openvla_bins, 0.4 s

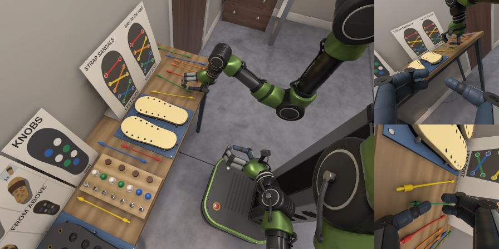R -6 -175 917, -78 26 57, -62 -34 -70, 17, tips 0 -18 129, 12 16 131, -12 16 131. L 154 83 711, -65 -56 52, 70 -17 69, 27, tips 0 22 129, 12 -21 131, -12 -21 131. Base. Camera 1586, 3 -49 -87

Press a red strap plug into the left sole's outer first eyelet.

107 95 157 172 138 31 35 128 128 128 128 128 128 128 128 128 128 128 128 128 128 128 54 128 128 128 128 128 128 128 128 128 128 128 128
